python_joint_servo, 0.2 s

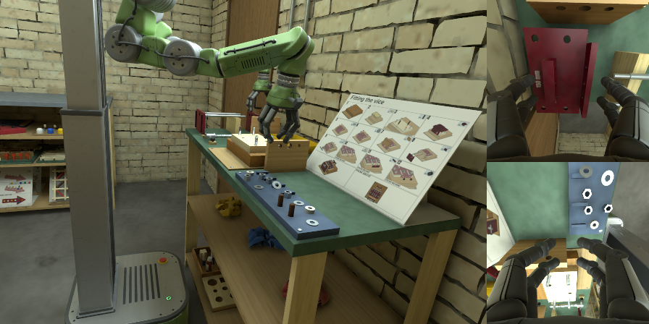R joints 31 -25 94 37 127 148 -89, 420 -364 981, -4 15 -99, -100 -2 3, 32, tips 18 -25 147, 18 22 147, -18 22 147, -18 -22 147. L joints 10 37 33 33 47 -129 38, 651 298 978, 0 0 -100, -100 -3 0, 102, tips 18 59 147, 18 -59 147, -18 -59 147, -18 58 146. Torso joints 769. Base. Camera 30 -1132 1153, 34 89 -29, 94 -34 8
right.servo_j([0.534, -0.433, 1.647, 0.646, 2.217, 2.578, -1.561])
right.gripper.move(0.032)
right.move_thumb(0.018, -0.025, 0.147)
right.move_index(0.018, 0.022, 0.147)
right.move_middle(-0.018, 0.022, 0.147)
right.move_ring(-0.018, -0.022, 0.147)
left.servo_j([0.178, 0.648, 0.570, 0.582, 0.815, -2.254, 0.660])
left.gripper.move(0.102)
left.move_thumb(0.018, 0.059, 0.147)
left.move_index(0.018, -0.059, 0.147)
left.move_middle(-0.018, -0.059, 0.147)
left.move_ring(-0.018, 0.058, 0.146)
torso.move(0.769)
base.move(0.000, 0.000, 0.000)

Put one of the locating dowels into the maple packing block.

right.servo_j([0.624, -0.396, 1.632, 0.605, 2.233, 2.560, -1.638])
right.gripper.move(0.015)
right.move_thumb(0.018, -0.015, 0.143)
right.move_index(0.018, 0.004, 0.141)
right.move_middle(-0.018, 0.004, 0.141)
right.move_ring(-0.018, -0.004, 0.141)
left.move_index(0.018, -0.059, 0.146)
left.move_middle(-0.018, -0.059, 0.146)
left.move_ring(-0.018, 0.059, 0.146)
